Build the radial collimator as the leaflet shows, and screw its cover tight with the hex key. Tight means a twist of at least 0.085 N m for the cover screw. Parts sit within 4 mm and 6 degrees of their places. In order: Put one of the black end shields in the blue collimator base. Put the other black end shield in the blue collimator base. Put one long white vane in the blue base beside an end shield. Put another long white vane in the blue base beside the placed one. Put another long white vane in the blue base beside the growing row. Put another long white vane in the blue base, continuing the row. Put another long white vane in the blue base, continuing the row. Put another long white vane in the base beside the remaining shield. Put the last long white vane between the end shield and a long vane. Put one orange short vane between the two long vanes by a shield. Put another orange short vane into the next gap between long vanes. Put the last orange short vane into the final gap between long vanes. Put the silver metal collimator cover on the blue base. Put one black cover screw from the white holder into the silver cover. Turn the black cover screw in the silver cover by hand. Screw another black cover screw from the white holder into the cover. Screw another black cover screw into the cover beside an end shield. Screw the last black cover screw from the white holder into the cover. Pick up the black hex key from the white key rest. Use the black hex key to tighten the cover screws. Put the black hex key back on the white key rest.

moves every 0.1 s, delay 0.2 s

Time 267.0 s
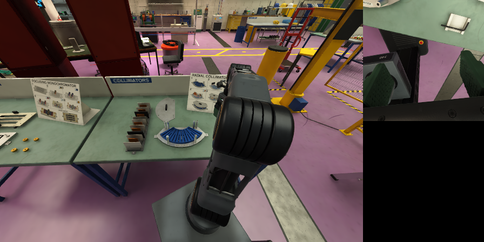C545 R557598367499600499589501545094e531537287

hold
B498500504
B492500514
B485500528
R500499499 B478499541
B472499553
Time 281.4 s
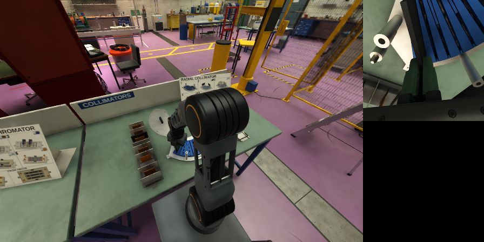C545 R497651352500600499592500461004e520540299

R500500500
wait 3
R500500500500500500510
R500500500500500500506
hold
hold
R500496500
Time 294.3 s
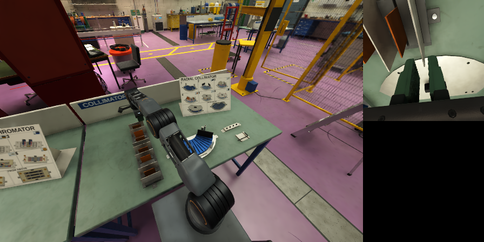C545 R432646403500600500457500590016e484584336

R500513500500500500484
R500508499
hold
hold
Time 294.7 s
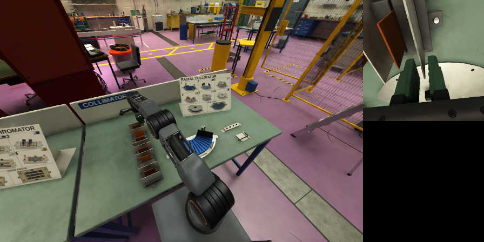C545 R432651403500600500457500590016e483586337

hold
hold
R500497500
R500486501
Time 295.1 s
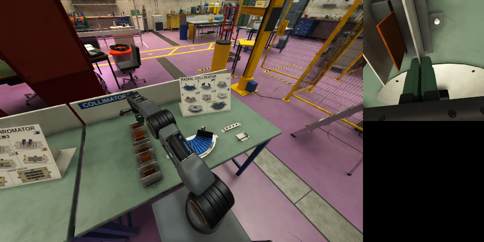C545 R432651403500600500457500590001e483586337

R502473501
R512463505
R523459510
R533462512500501500500
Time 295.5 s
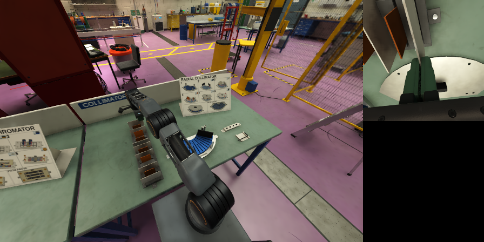C545 R434641403500600500457500590001e485583336

R539468508500503500500
R547480497499507500500
R552490487500511500500
R555495481500513500500
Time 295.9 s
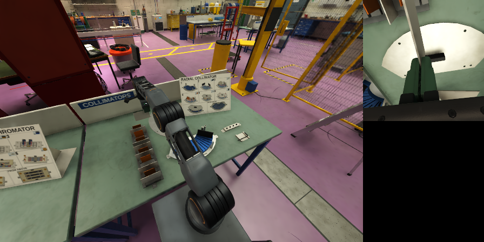C545 R451628406500600500462500592001e495570334

R556496479500513500500
R557497479500513500500
R557497479499513499500
R557497480499513499500
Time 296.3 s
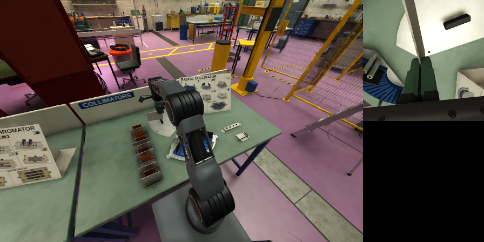C545 R475626398499600500480500598001e509553323

R557497480500513500500
R557497479500513500500
R557497479500513499500
R557497480499513499500
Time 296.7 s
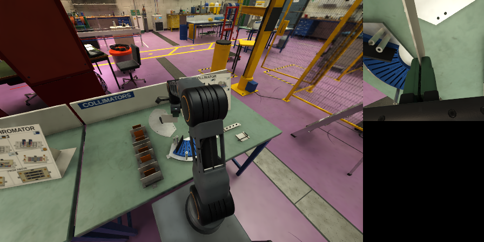C545 R500625389499600500500500600001e520545312

R557497480499514499500
R557497480500514500500
R557497480500513500500
R557497481500513499500
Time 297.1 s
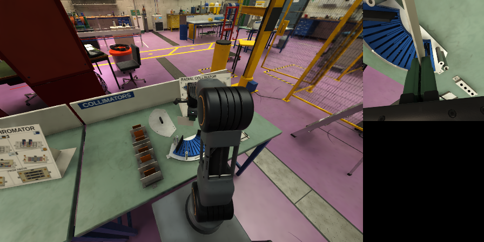C545 R525624380499600500520500598001e527540303

R554500482499513499500
R539511486499509499500
R522525492500505499500
R509534498
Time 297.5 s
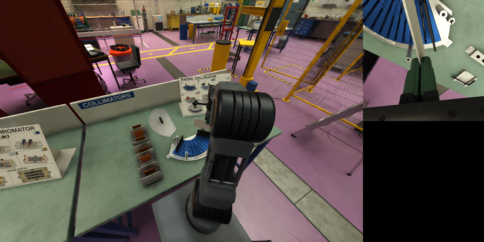C545 R546625373499600500537500593001e531539298

R503537500
R501533501
R500527500
R500515500
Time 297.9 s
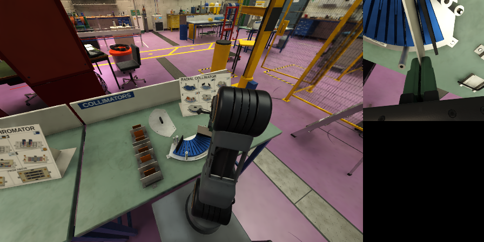C545 R549640372500600500538500592001e534541305

hold
hold
R500500500
R500502500
R500504500499500501500
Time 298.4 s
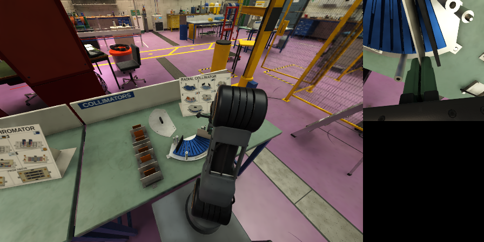C545 R549644372500600500538500592001e534542307

R500505500
R500505500500500500500
R500505500
R500505500
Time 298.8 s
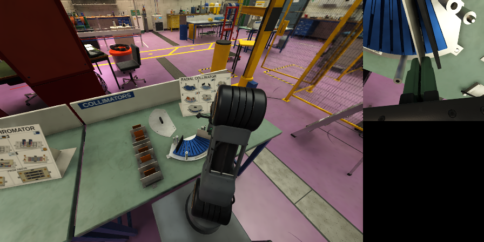C545 R549646372500600499538501592001e535543308

R500506500
R500505500
R500505500
R500505500
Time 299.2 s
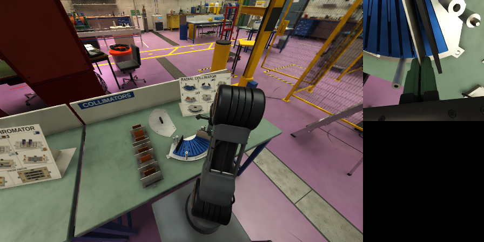C545 R549649372500600500538500592001e535543310

R500503500
hold
hold
R500501500500500500510
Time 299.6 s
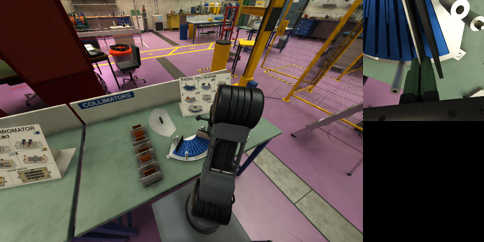C545 R549650372500600500538500592001e535544311

R500501500500500500507
hold
hold
R500494500
R500483500
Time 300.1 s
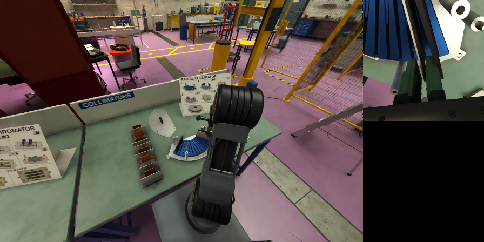C545 R549650372500600500538500592008e535544311

R495477501500499500511
R484478502500497500500
R469484505500494500500
R453492508500490500500
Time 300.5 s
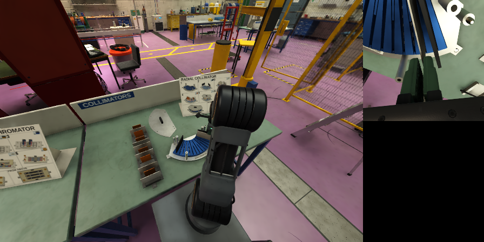C545 R546642372500600500536500593005e533542306

R443499510500487500500
R440501510500487501500
R439501510500487501500
R439500510500487501500
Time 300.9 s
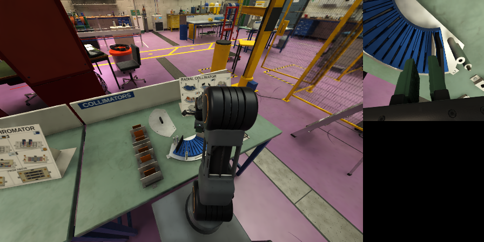C545 R523640376500600500520500598016e527542307

R439500510500487500500
R439501510500487500500
R439501510500487501500
R439501510500487501500
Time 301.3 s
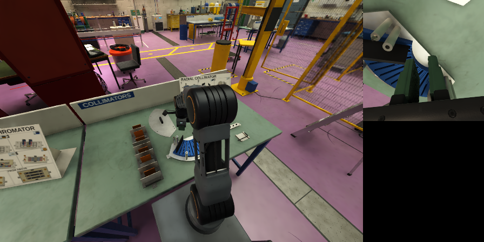C545 R497640380501600500500500600016e518545312

R439501510500487501500
R439501510500487501500
R439501510500487501500
R439501511500487501500
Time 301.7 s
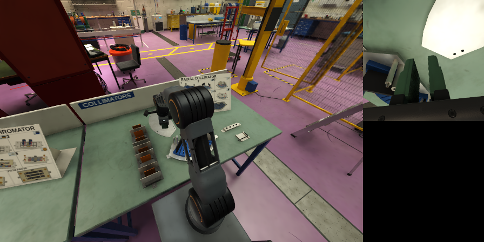C545 R470640384500600500481500598016e506551318

R439502511500487500500
R441502510500487500500
R452506508501490501500
R471513505501494501500
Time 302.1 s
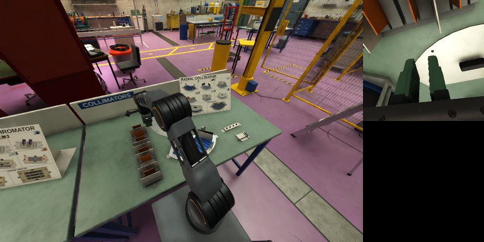C545 R444641388501600499462501593016e493562325

R487515503500497501500
R496509502
hold
hold
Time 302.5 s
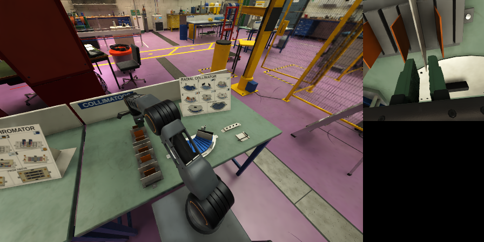C545 R436645389500600500457501590016e488568327

hold
R500507500
R501514500
R501516500
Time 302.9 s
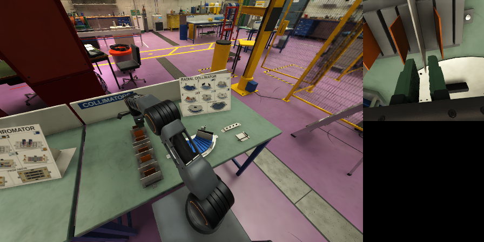C545 R436646389500600500457500590016e487569328

R500514500500500500484
R500508500
hold
hold
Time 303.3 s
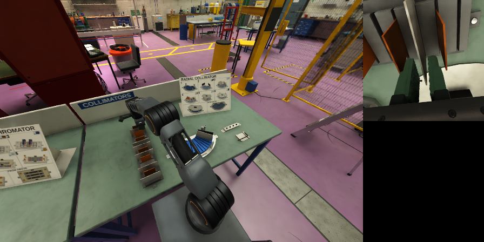C545 R436652389500600500457500590016e487571329

R500500500
hold
R500498500
R500486500
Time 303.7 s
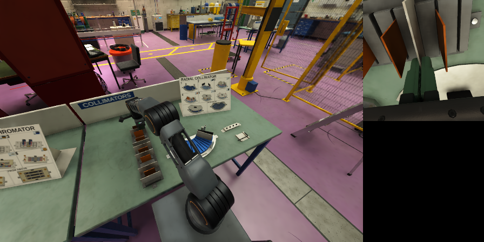C545 R436652389500600500457500590001e487571329

R500471500
R500457500
R504452500500501500500
R520460496500506500500
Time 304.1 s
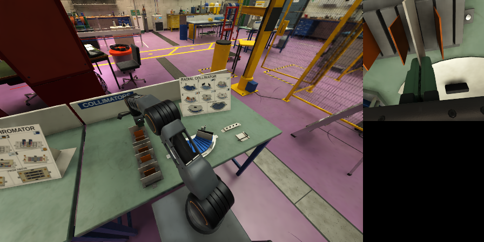C545 R436641389500600500457500590001e488567327

R539473491499512500500
R553485487499515500500
R559493486500517500500
R561497486500518499500
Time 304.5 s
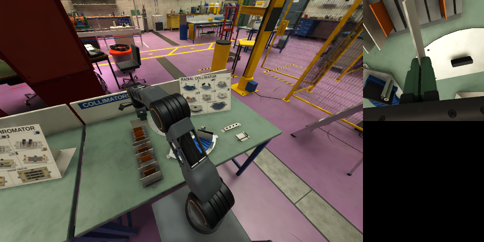C545 R451628386499600500471500596001e499555320

R561497486500518499500
R560497486500518500500
R561497485499518500500
R561498485499518499500
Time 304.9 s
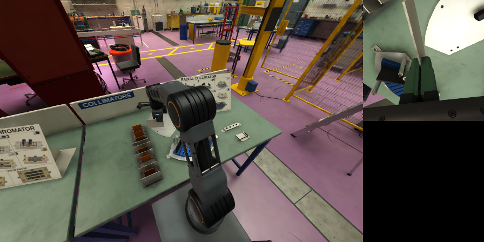C545 R477626380499600500497500600001e512545310

R561498486500517499500
R561497486500517499500
R561497486500518500500
R561498486500518500500
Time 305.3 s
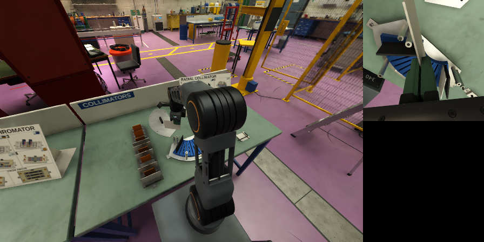C545 R503625374500600500523500597001e523540299

R561498486499518499500
R561498486499518499500
R557501486500517499500
R542512489500512499500
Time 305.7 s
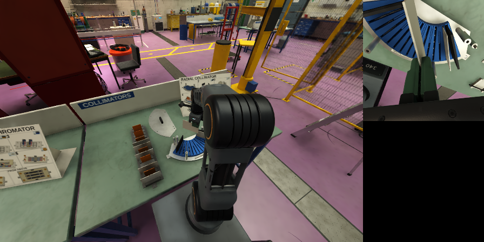C545 R529624368499600500549501587001e528538292

R524525493500507499500
R510535496
R502538497
R499534498
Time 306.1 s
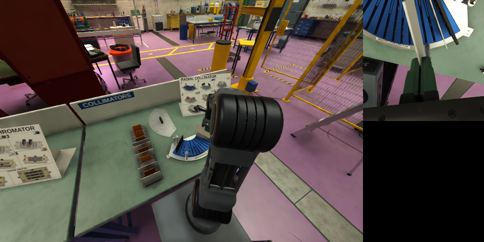C545 R542633365500600500559500581001e530538294

R499526499
R499514499
hold
R500500500
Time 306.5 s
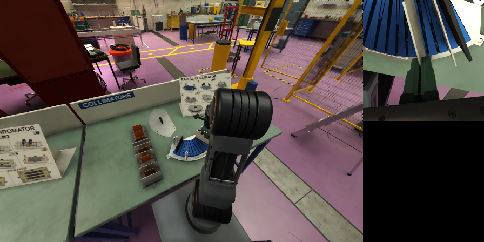C545 R541645364500600500559500581001e531540300

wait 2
R500500500
R501501501
R502502502499501500500
R502502503
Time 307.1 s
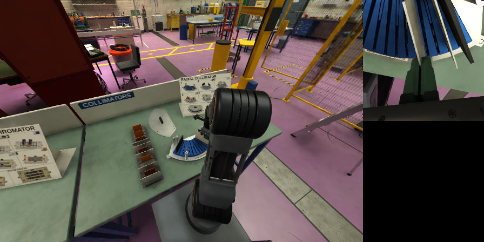C545 R541645364500600500559500581001e531540301

R502503503
R501504502
R501505501
R500505500
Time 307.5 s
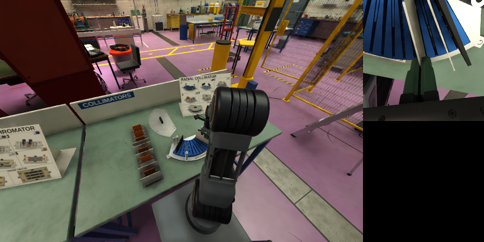C545 R542647365500600499560500580001e532541303

R500505500
R500506500500500500500
R500505500
R500505500
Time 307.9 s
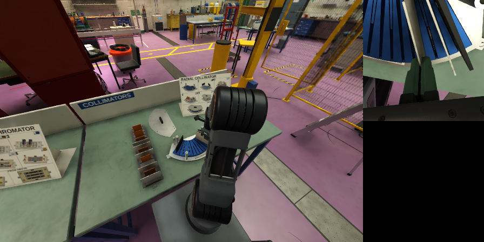C545 R542649365500600499560501580001e532541305

R500505500
R500504500
hold
hold
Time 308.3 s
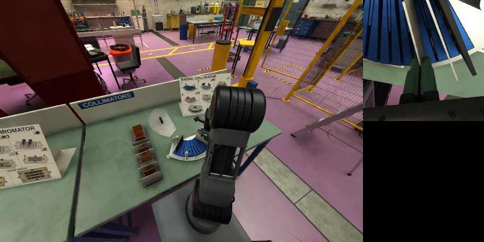C545 R542651365500600500560500580001e532542306

R500500500500500500500
hold
hold
hold
R500500500500500500510
R500500500500500500508
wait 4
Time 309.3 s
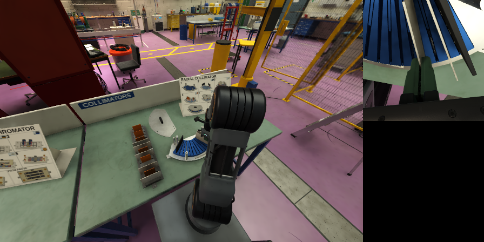C545 R542651365500600500560500580003e532541306

R500496500
R500487500
R497479501500499500509
R489477501500497500500
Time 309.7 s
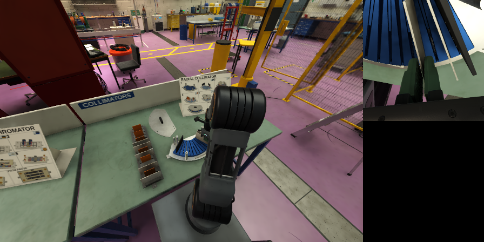C545 R542649365500600500560501580007e532541304

R476481500500492500500
R460490500500487500500
R447498500500483500500
R442501500499481500500
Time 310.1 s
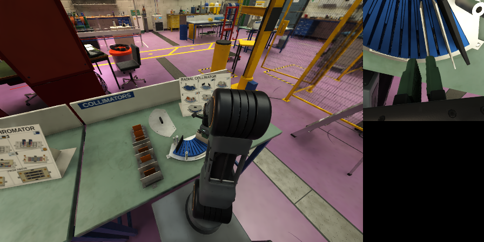C545 R535640365500600500552500585016e529539298

R441501499500480500500
R441501500500480501500
R441500500500480501500
R441500500500480501500
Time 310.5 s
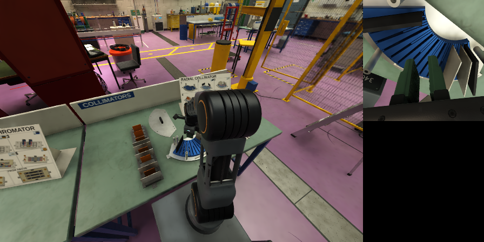C545 R510641365501600500527500596016e523540299

R441501500500481501500
R441501500500481501500
R441501500500480501500
R441501500500480501500
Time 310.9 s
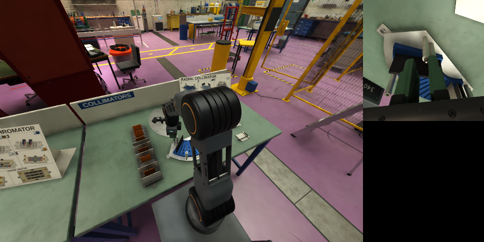C545 R485641364501600500498500600016e514542304

R442501500500481500500
R444502500500481500500
R453505500500484501500
R471512500500490501500
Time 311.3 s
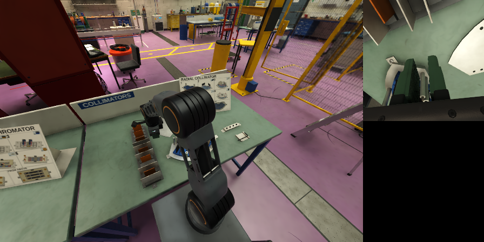C545 R459641364501600500469500595016e503547309

R486514501
R495509501500499501500
hold
hold
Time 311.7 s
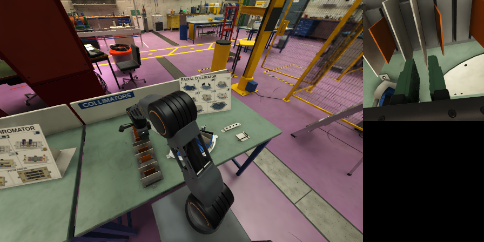C545 R448645364500600500457500590016e497551312

hold
R501508501
R502515501
R501516500
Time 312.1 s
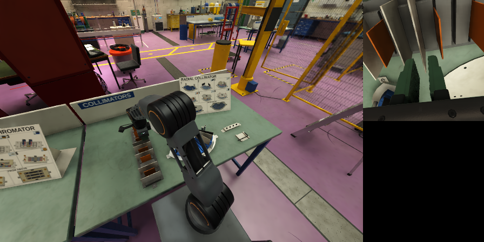C545 R448645364500600500457500590016e497551312

R500513500500500500484
R500508500
R500503500
hold
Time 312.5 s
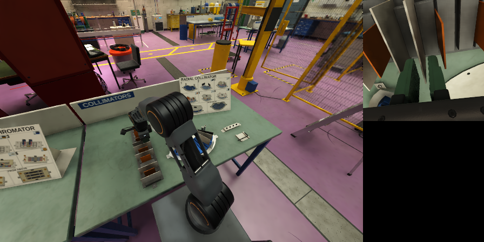C545 R448652364500600500457500590016e495553314

hold
hold
R500498500
R500487500
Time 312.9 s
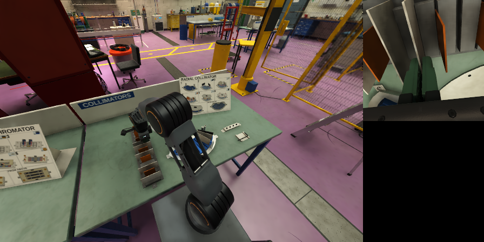C545 R448652364500600500457500590001e495553314

R500473500
R500459500
R503453500500501500500
R517459499500507500500
